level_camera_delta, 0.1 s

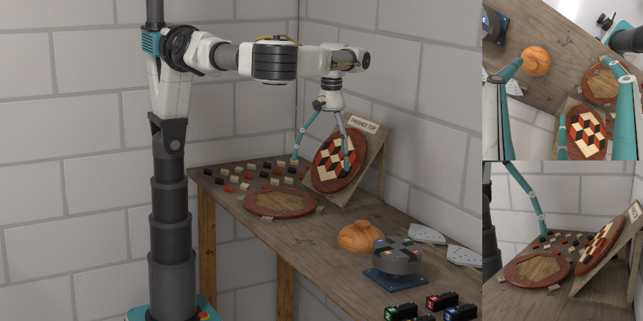R 251 564 1799, 0 100 0, -42 0 91, 175, tips 0 -96 200, 83 48 200, -83 48 200. Base. Camera 1596, 0 30 95, 100 0 0

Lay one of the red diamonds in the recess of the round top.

R486506516500500500496t500507500i494497500m506497500
